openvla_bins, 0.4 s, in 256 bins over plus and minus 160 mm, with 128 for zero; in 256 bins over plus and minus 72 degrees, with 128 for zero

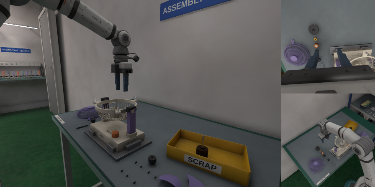R -92 -26 669, -1 98 18, 68 14 -72, 53. Base. Camera 275, 1 -98 -19

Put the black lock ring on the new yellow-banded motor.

126 183 198 128 128 128 132 128 128 128
